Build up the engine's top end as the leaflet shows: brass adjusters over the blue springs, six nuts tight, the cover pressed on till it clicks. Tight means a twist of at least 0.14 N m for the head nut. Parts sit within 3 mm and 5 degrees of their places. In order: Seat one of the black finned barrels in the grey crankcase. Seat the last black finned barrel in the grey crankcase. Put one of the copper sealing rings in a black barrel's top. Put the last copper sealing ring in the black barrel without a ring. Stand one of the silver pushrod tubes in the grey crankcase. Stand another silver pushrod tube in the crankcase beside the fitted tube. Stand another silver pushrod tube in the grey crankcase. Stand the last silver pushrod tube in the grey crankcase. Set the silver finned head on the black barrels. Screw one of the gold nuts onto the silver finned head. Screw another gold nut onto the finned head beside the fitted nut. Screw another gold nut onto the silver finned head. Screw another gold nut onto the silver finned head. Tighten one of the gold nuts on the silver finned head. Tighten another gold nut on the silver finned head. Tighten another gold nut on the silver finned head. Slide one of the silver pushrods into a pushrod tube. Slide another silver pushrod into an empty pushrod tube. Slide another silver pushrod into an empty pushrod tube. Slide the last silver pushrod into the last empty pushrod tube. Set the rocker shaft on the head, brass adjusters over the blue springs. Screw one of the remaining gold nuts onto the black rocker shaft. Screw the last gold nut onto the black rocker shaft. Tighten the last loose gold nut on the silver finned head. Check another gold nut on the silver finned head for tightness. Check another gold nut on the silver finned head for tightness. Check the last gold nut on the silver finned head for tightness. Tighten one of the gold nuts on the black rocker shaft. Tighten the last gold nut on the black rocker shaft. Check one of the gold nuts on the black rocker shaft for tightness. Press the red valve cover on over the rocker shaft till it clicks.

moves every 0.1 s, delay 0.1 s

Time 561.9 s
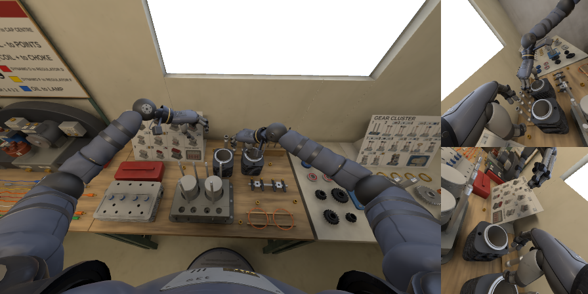C549 R525637366495598518414487549050t515514624i523579625m506579625r490540566l478539560e605592289 L480612364533594509411535470049t515487624i523423625m506424626r490460566l479461560e397591291 E502549

R491499498502484499500t500504500i500495500m500495500 L519535503504516497500t500496500i500505500
R491499498502484499500t500504500i500495500m500495500 L519535503504516497500t500495500i500505500m500506500
R491500498503484499500t500504500i500496500m500496500 L518536504504515498500t500496500i500504500
R491502498503484499500t500504500i500495500m500495500 L517534504504514498500i500505500m500504500
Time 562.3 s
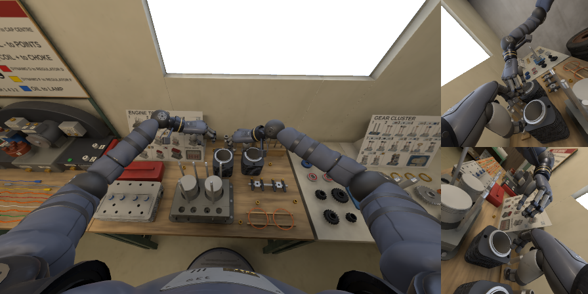C549 R521637365491598520405486527039t515519624i523572625m506572625r490540566l478539560e602591292 L488627365539592506409540493035t515480625i523429625m506430626r490460566l479461560e408598295 E502549

R491504498503484499500t500504500i500496500m500496500 L514532503504512498500t500495500
R492509499502487499500t500504500i500496500m500497500 L509528502503508498500i500501500
R495516500501492500500t500504500m500498500e492503504 L504524500t500490498i500504499m500505498r500500498l500500499
R498515499500496500500t500505499i500498499m500498499e495503501 L501517500t500498500i501500500m500500499r499500500l500501500
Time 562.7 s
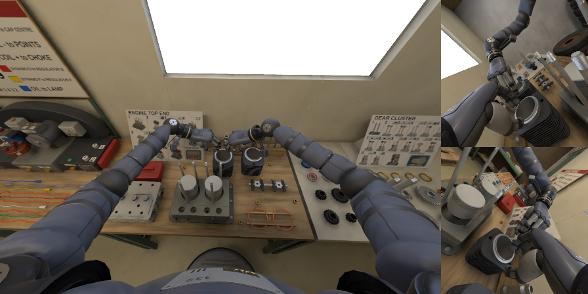C549 R517640364488597522401487506029t515523624i523567625m506568625r490540566l478539560e597592294 L493640366543590504410543509026t515475624i523433625m506433626r490460566l479461560e420601298 E502549

R500507499t501513497i499494498m500493498r500500497l501500497 L500508499i500499500m500499500l500500501
Rt500501500i500501500m500500501r499500500l501500500 Lr500500501l500500501
Rt500503500i500499500m500499500r500500499l500500499
R500500500t499495501i501503501m500503501r500500501l500500501
